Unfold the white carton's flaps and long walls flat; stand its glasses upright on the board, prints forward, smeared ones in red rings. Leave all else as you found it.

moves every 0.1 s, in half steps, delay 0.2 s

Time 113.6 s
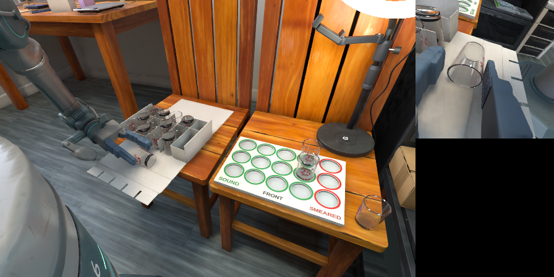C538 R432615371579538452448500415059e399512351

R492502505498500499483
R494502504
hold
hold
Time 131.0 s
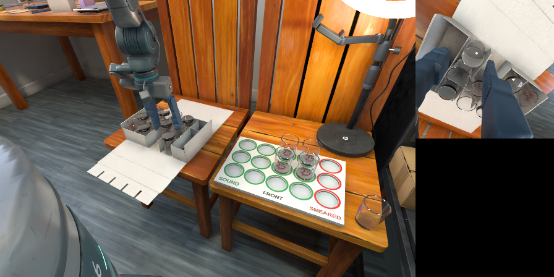C538 R451598390500600500402500518054e444447350

R499546497
R499536497
R503520499
R503508497
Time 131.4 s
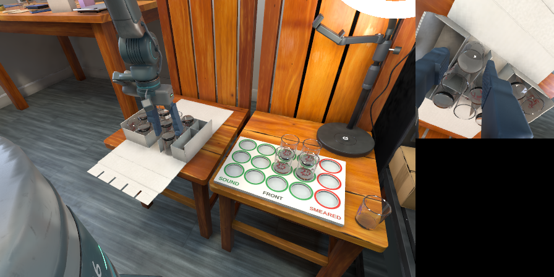C538 R450604390500600500402500519054e445453352

hold
hold
R500496500
R500496500500500500484
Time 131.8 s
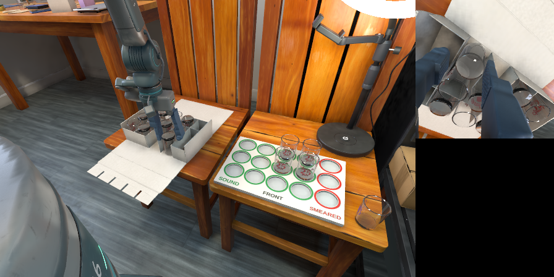C538 R451608390500600500402500519054e445455353

hold
hold
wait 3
R501460498
R499420497500498500500
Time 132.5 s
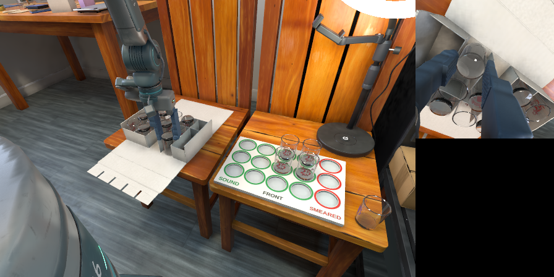C538 R451608390500600500402500519041e445455353

R498394495503488497500
R495398490505472491500
R490432486508450486500
R486470482510432485500
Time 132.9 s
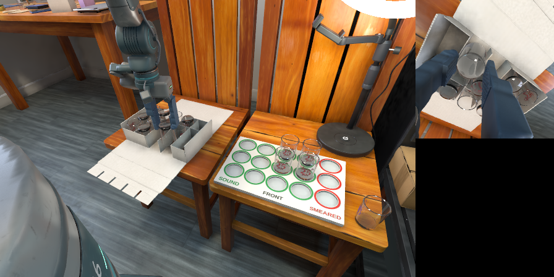C538 R451595390501600501401500515041e444444349

R478498474520438493500
R463506462534460511500
R458508458540468524500
R464506465537458527500
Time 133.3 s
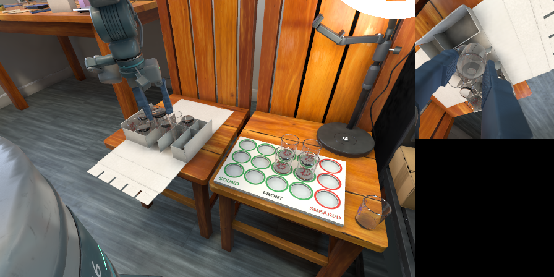C538 R448586386507599513404510475041e440433344

R466506470532444527500
R464504471535436537500
R460504466540432547500
R467524464537440548500
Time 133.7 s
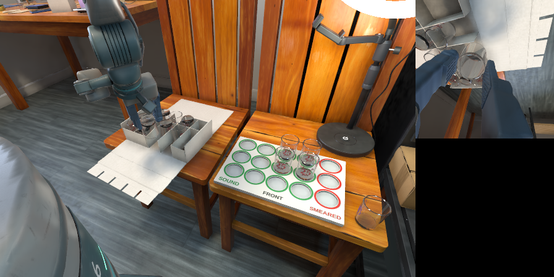C538 R441588380486593534412504452041e450435343

R480556469531454542500
R495580479520474527500
R508586486
R518574487
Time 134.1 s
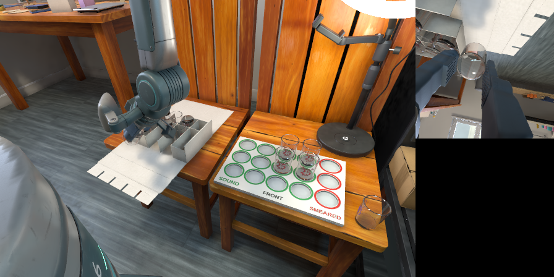C538 R434592373443571540442499418041e472455345

R523556485501500498500
R525542484
R525536486
R517524489
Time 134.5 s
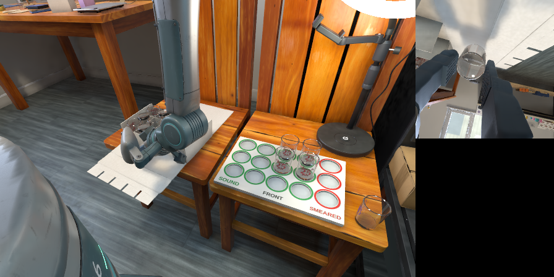C538 R436609370433563539449500414041e480474346

R508510495501500498518
hold
R501498498
hold
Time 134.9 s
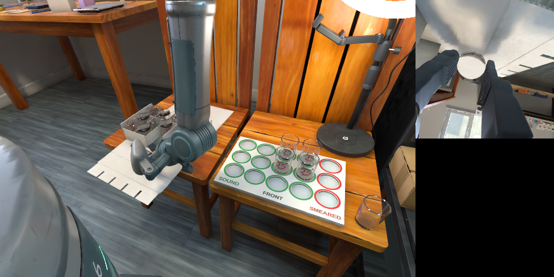C538 R440615368434563539449500414041e484479344

hold
hold
R493500502485500477500
R485504505469502452500
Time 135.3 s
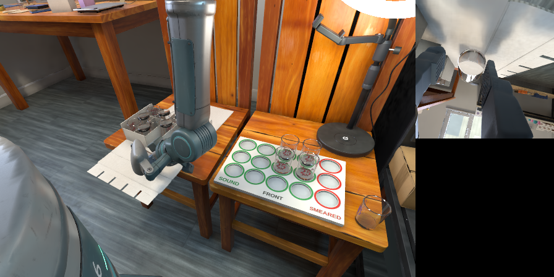C538 R440615368434564539449500414059e484479344

R480502507461500434500
R484502503459500427500
R489500502462494424500
R491500501464488426500
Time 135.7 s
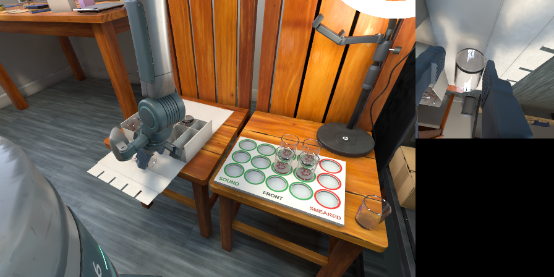C538 R437617369461589523448500414059e466466351

R492498503463490428500
R494496504462494430500
R495496502460500431500
R493494502458502431500
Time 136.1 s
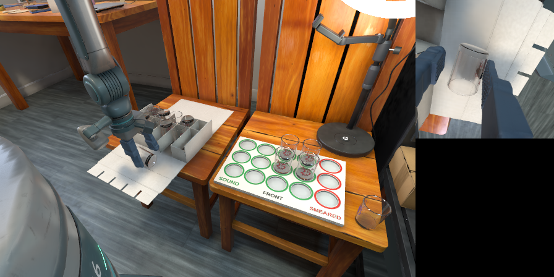C538 R436617370511599496454502411059e432459355

R493492502458500431500
R493492502458496431500
R495492502463498433500
R492492503471502440500
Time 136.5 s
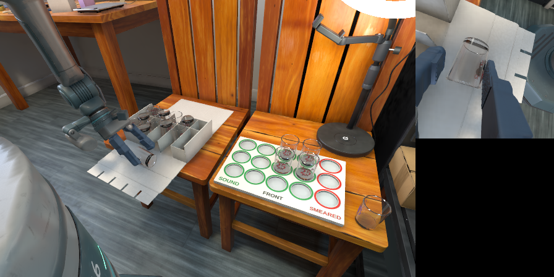C538 R434616370555577469454498411059e409475356

R493492502480506452500
R496494500486508465500
R498496499493506480500
hold
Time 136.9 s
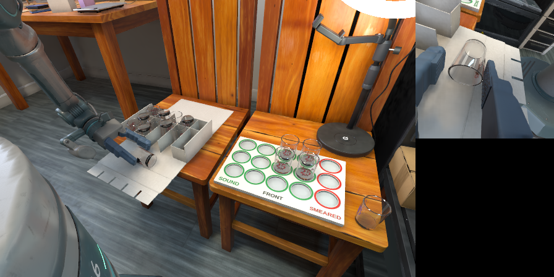C538 R433615371578543455450499413059e399504353

hold
hold
hold
hold
R501498498
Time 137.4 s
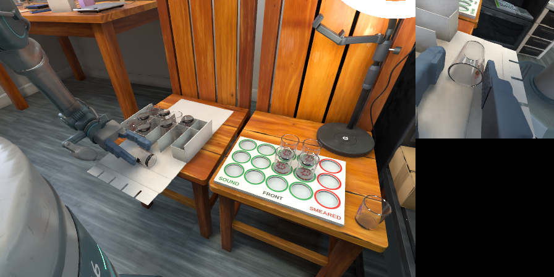C538 R433615371579538452449500414059e399512351

hold
R501498498
hold
hold
R497500501501498498500
R494502504501498498483
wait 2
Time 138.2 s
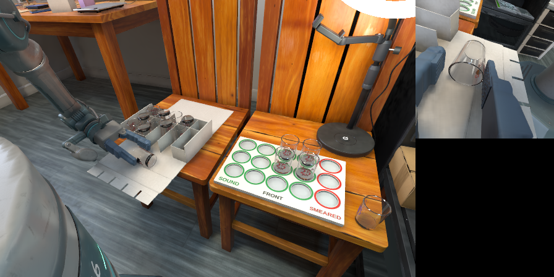C538 R432616371580537453449500414059e398513351

hold
hold
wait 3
R501460498
R501422498
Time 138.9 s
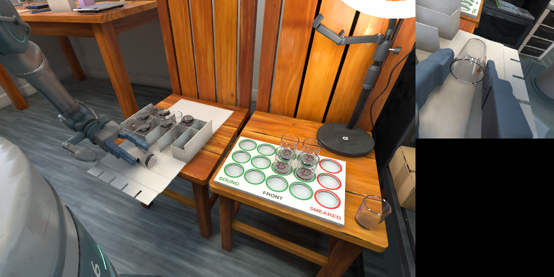C538 R432616372580537453449500414048e398514350

R503396499499502502500
R514396490493506506500
R547416477481514521500
R581444462471522538500
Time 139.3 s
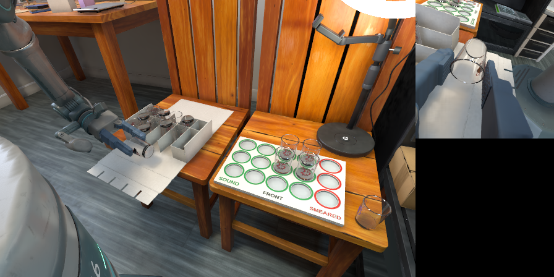C538 R432603372580538453449500414048e398499353

R603470453468528550500
R609484454473530556500
R609492454482530559500
R608492453492530561500
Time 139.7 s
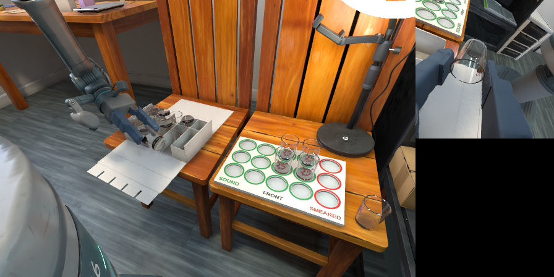C538 R447591365562546436442472424048e415480358

R608492453501528560500
R609492455508526559500
R609492460517524556500
R608492462526522550500
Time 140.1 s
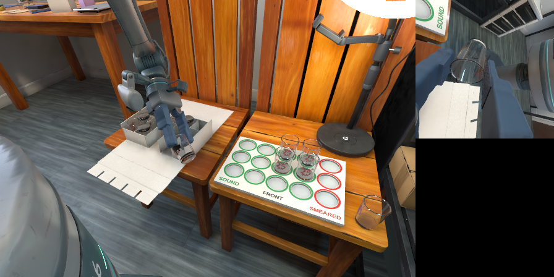C538 R471590355522560423448440439048e448470357

R608492462532520544500
R610492463536516539500
R614492464541512533500
R613494466544508525500
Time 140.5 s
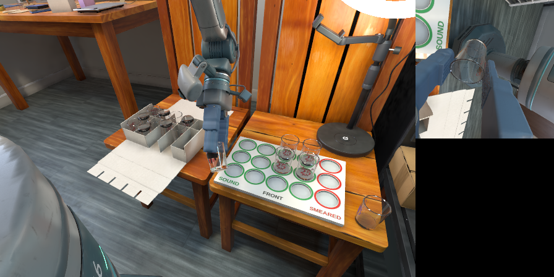C538 R494589347483573434462433436048e479462344

R616494465547506518500
R618492465549502512500
R618490465550498504500
R618492465548496497500
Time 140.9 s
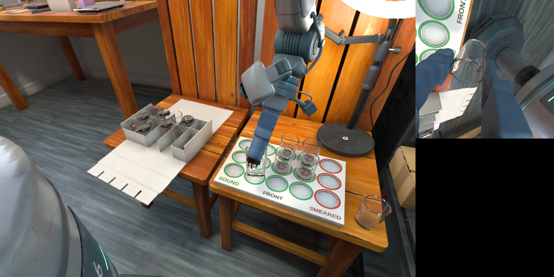C538 R519588340463584461470450419048e501458325

R620492466548492492500
R615498466543490488500
R592524473533492487500
R562554483521494489500
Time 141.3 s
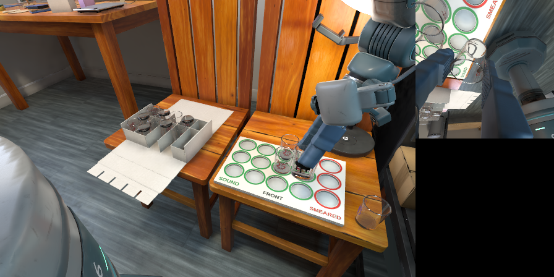C538 R544587333463592493472481406048e514455306

R531570492512496492500
R507564498
R496538500
hold
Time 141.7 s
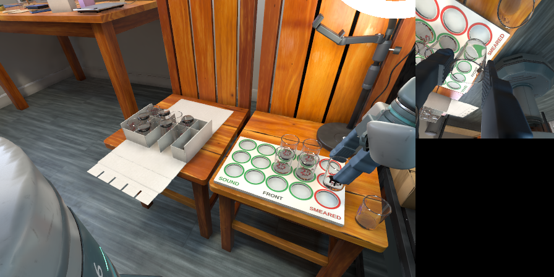C538 R559596329469595508476500403048e521464298

hold
R497498501
R498502499
R498518499499500502500
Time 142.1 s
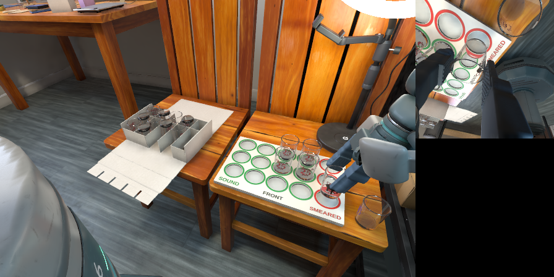C538 R559601329470595508476501403048e522467298

R499534497
R499534497
R499522497
R500508500
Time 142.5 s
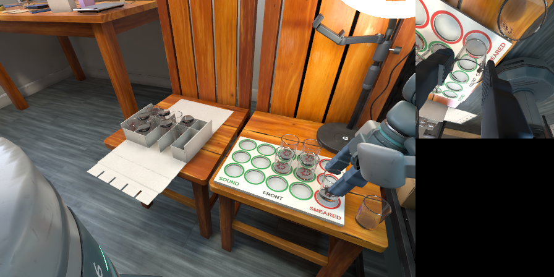C538 R559605329469595508476500403048e523472298

hold
hold
R498500499498500499510
R498500499498500499508
hold
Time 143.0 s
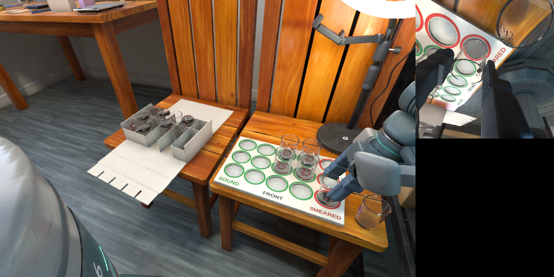C538 R559608328469595508476501403048e523474298

hold
hold
hold
hold
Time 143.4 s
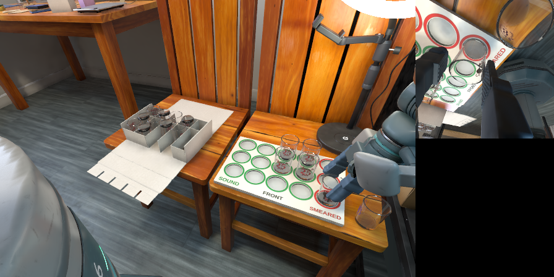C538 R559609328469595507476500403056e523475299

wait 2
R499496497
R497488497
R497458497
R492432505
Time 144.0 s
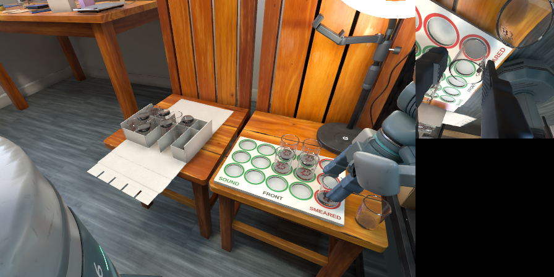C538 R559609328469595507476500403056e523474299

R465434530495498502500
R436456557490496505500
R416478575486494503500
R408492579487494501500
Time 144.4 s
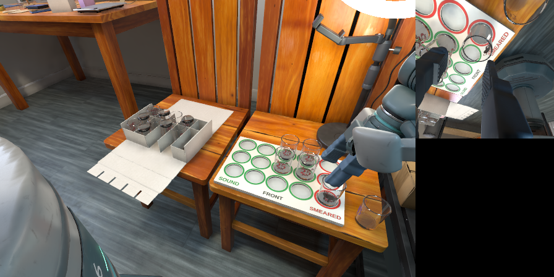C538 R554597332469595505477498403056e521464300

R406498580487494501500
R408498581487492500500
R409498583489492496500
R409498583489492494500
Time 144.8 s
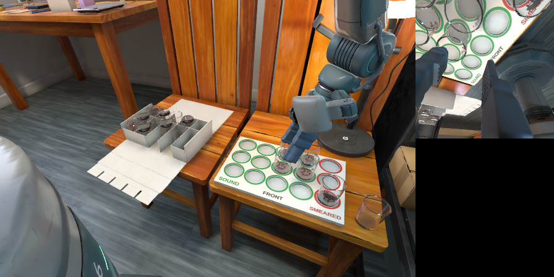C538 R538596347468595495481489403056e510460315

R409498581491492495500
R409498581494492493500
R411498582495492492500
R411498582497492490500
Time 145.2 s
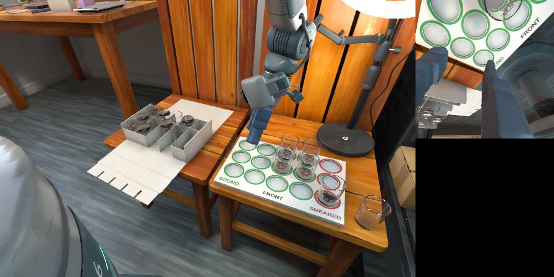C538 R516596367473595484487480403056e497460330

R411498582500494489500
R411498582500494487496
R411498584502496488500
R411500584504496489486
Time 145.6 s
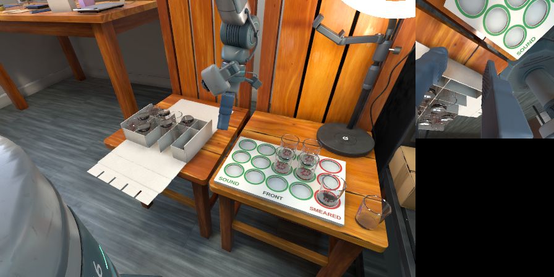C538 R497596385482596481490478403056e481461342

R412502586507496488500
R410504586509498488487
R411506584511498489500
R416506582512500490493
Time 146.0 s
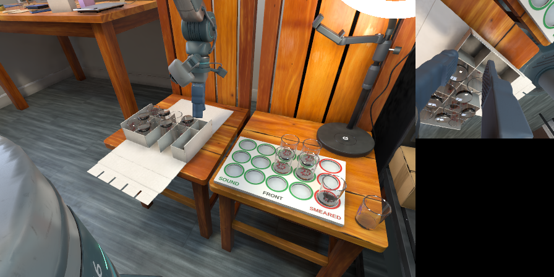C538 R478597403492598482492482402037e464464351

R430506568511500493500
R447504550508500495500
R470500527
hold
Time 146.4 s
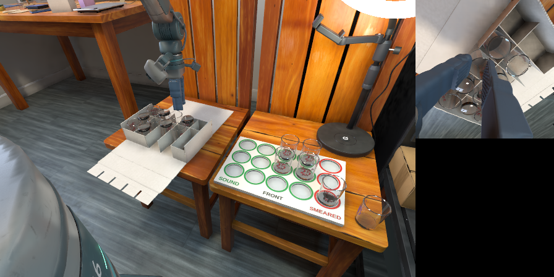C538 R461599419498599489491489401022e450470356

hold
R501496496502500501500
hold
hold
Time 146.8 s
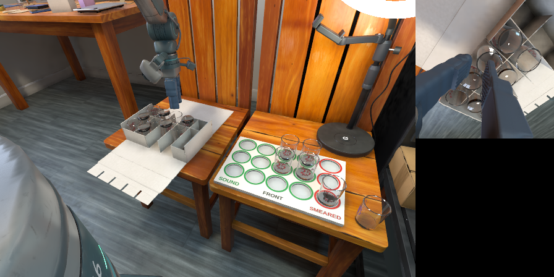C538 R459599422499600490491490401022e448472357

hold
hold
R499520497
R499542497500502500500
R500550496
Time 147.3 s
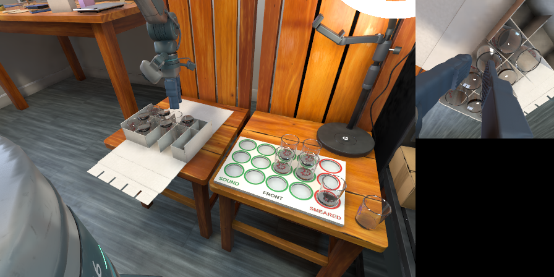C538 R459599421499600491491491401022e448472357

R500538500
R499522502
R499508504
hold
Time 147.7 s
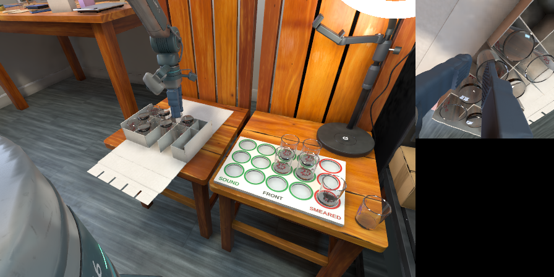C538 R459609421499600490490490401022e448480358

hold
R501498498500500500485
hold
hold
